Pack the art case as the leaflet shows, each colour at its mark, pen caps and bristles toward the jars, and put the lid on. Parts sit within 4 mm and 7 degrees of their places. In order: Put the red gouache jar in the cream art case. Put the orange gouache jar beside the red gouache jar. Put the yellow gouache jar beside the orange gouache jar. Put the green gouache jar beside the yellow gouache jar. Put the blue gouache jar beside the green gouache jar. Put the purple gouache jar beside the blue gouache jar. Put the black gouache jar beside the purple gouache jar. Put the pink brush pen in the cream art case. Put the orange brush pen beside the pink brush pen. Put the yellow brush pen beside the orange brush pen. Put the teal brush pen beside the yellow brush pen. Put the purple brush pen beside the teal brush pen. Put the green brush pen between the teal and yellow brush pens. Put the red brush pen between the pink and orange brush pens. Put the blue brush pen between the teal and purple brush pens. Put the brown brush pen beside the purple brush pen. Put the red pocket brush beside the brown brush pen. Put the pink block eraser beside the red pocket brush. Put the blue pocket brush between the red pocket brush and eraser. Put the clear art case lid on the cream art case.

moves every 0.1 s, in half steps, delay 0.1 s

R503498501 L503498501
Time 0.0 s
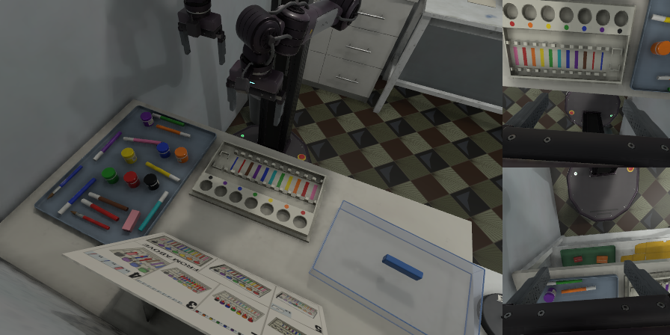C555 R468620439500600500591500458110e470576529 L505620377500600500409500542110e562584444

B501502504
B502507514
R502500499 L502500499 B504515528
B505522541
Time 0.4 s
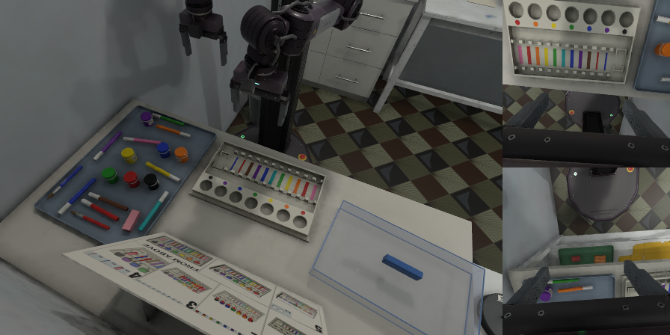C555 R470620436500600500592500461110e470576527 L509620376501600500408501539110e563584444

B506529552
B507534561
B508537568
B508538572
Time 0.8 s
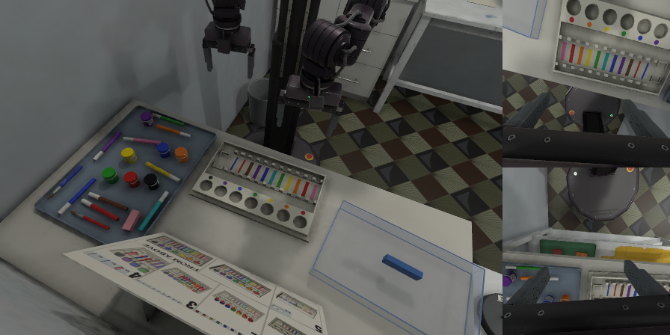C555 R491620419500600500597500477110e475576510 L540620366500600500403500523110e579584443

B508539572
B508538571
B508535566
B507532560
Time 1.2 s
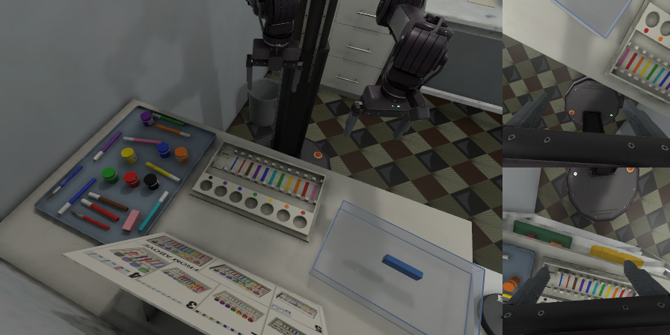C555 R521620402500600500600500499110e485576488 L581620361500600500400500501110e602584445

B506527549
B505520538
B503513525
B502506512
